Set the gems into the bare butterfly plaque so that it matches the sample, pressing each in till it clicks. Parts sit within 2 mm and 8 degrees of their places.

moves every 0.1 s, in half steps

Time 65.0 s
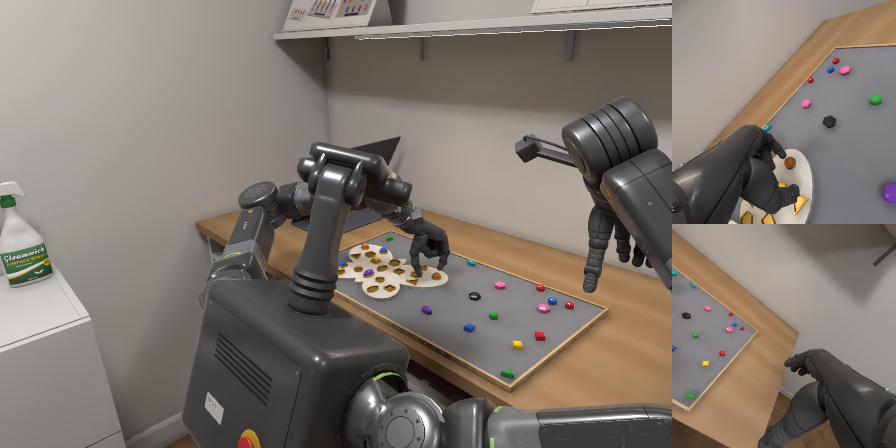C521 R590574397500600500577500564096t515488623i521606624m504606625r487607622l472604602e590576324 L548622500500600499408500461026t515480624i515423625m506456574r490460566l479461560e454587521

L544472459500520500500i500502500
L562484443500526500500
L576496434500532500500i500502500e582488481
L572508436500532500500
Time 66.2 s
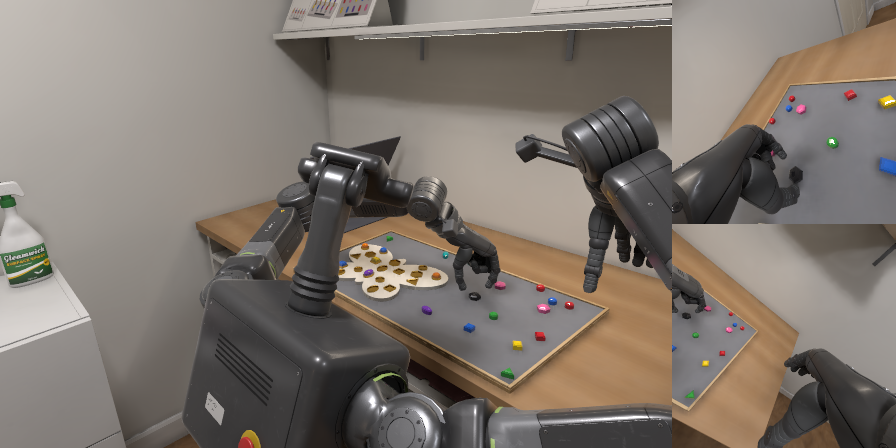C521 R590574397500600500577500564096t515488623i521606624m504606625r487607622l472604602e590576324 L570624482500600500400500492025t515481624i515425625m506456574r490460566l479461560e476587517

L496524502499500501500t501492500i500508500
L496528502t500488500i500512500
L497520500t500498500i500503500r500500499
L497512500t500495499i500505499m501500497r500500497l500500498
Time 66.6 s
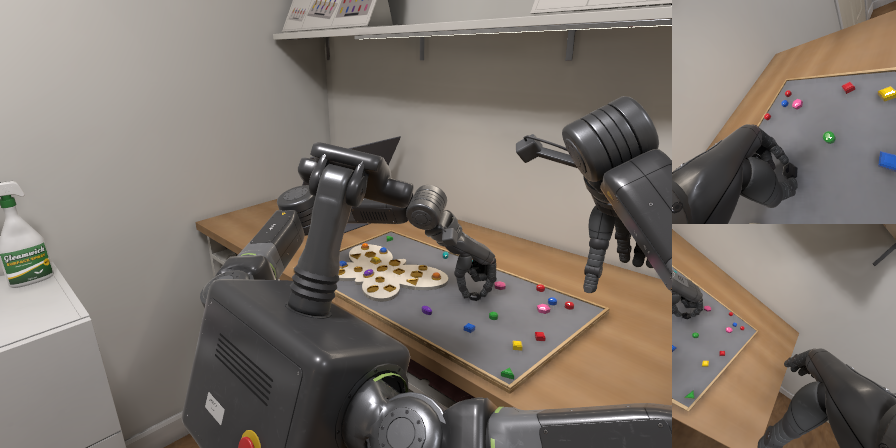C521 R591574397500600500577500564096t515488623i521606624m504606625r487607622l472604602e590577324 L570629482499600499400499492013t515473624i515434625m506456574r490460566l479461559e476590517

L497506500t500497500i500504500m501500500r499500500l500501500
Lt500498499i500504499
Lt500498500i500505499m500500498r500500499l500500499
L497504500500500500500t500496499i501506498r500500497l501500497
Li501506499m500500497
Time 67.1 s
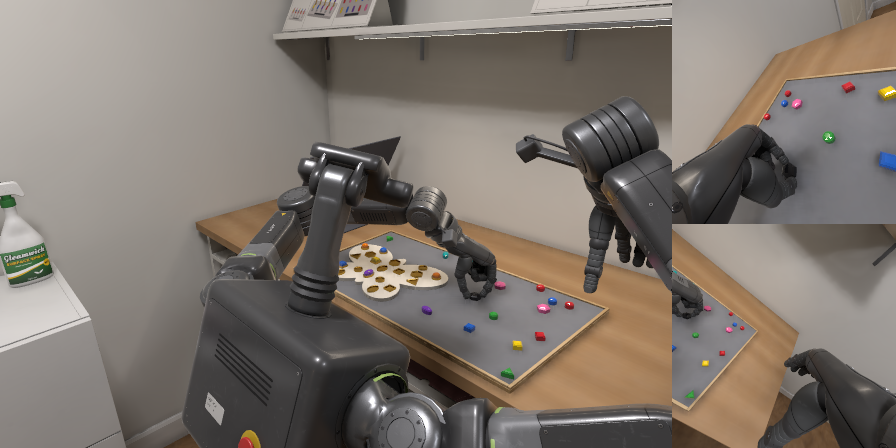C521 R591574397500600500577500564096t515488623i521606624m504606625r487607622l472604602e590576324 L570629482500600499400500492010t515470624i515436625m507456572r490460564l479461558e476590517

Lm500500497r500500497l500499498
L494496500t501495499i501507499m500500497l500499498
L494486500t501494499m500500497r500499497l500499498
L494470503500504500500i501508498m500500497l500499498
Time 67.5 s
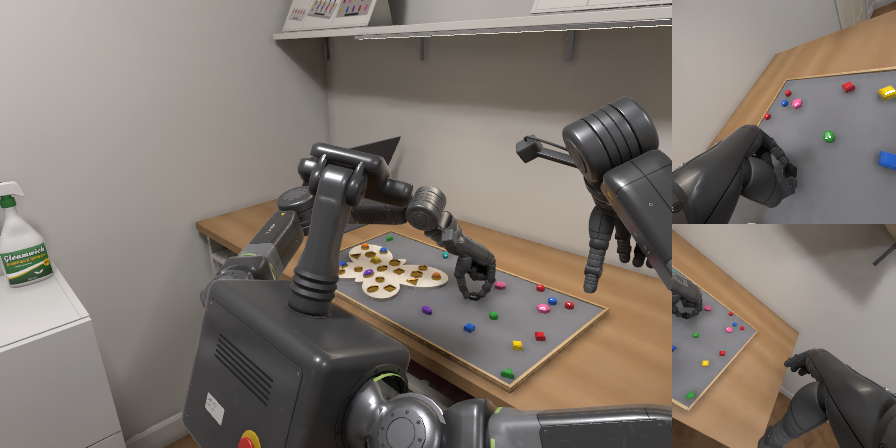C521 R591574397500600500577500564096t515488623i521606624m504606625r487607622l472604602e590577324 L569629482500600499400500492009t515470624i516437625m507456568r490460561l479460555e475590518

L490450507500508500500t500493498m500500497r500499498l500499498
L477444525500514500500r500499498l500499498e473484505
L457446548500518500500m500499498e449490513
L437460569500522500500e428506520
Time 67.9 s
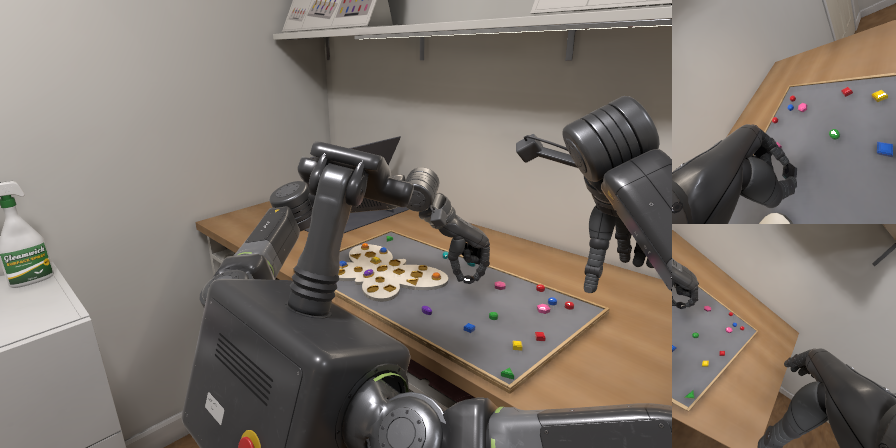C521 R591574396500600500577500564096t515488623i521606624m504606625r487607622l472604602e590576324 L565619487500600500400500500009t515470624i516437625m507456565r490458558l478459553e470587518

L423478584500524500500e417524523
L417492593500526500500e414530520
L416498594499526501500
L416498591500526500500
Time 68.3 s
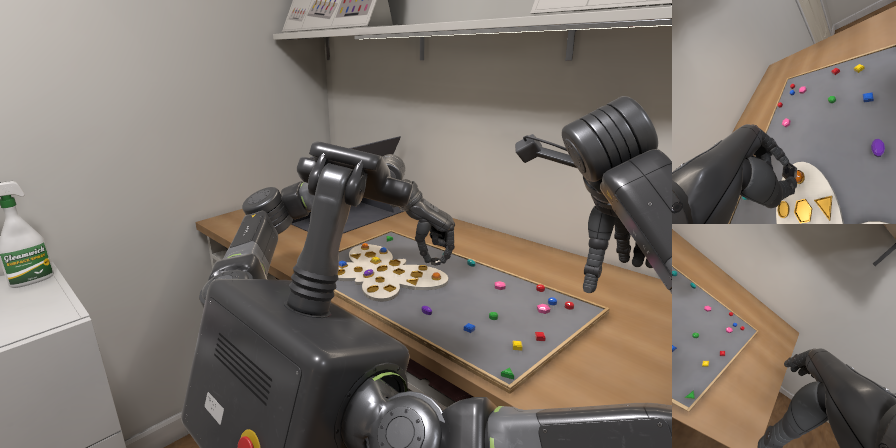C521 R590574397500600500577500564096t515488623i521606624m504606625r487607622l472604602e590576324 L550617504500600500401500517009t515470624i516437625m507455564r490458558l478459552e454592522

L415500593500526500500
L423508584500524500500
L435518571500522500500e456518500
L453526552501516501500
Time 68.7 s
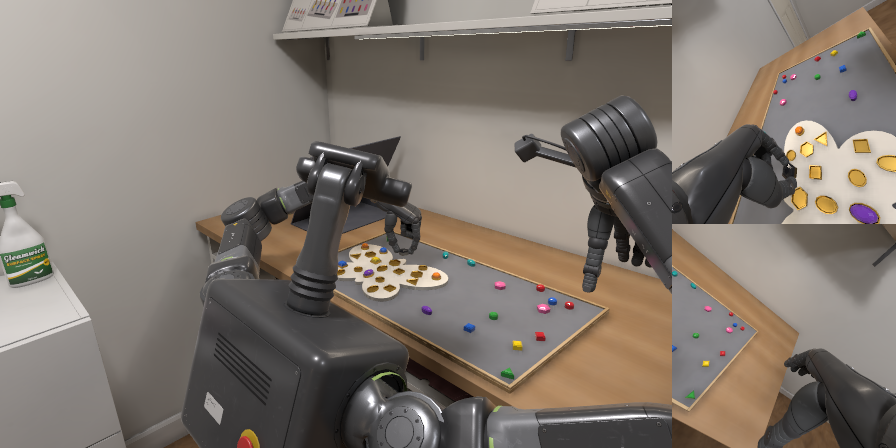C521 R590574397500600500577500564096t515488623i521606624m504606625r487607622l472604602e590576324 L535618520501600499406501533009t515470624i516437625m507455564r490458558l478459552e441598523

L471530530501512501500
L486526512
L494512503
hold
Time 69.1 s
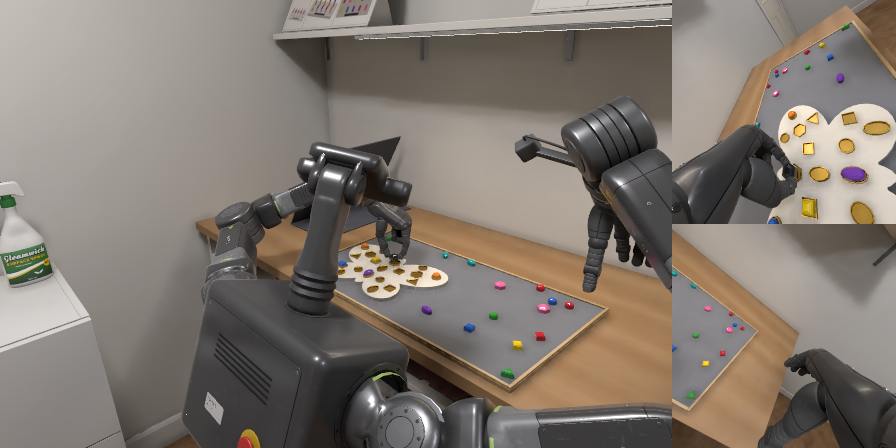C521 R590574397500600500577500564096t515488623i521606624m504606625r487607622l472604602e590576324 L531624525500600500407500538009t515470624i516437625m507455564r490458558l478459552e438600522

hold
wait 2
L501498499
hold
L500498497
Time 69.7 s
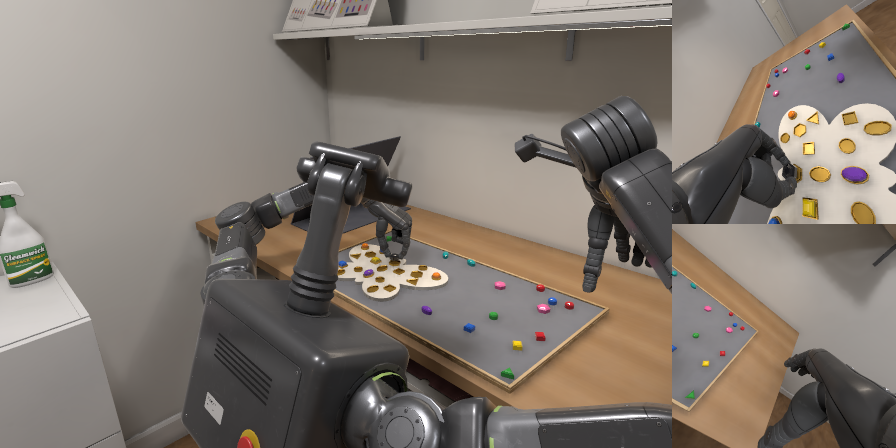C521 R590574397500600500577500564096t515488623i521606624m504606625r487607622l472604602e590576324 L531624525500600500407500538009t515470624i516437625m507455564r490458558l478459552e438600523

hold
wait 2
L499504499
L500510500500498500500
L500514500
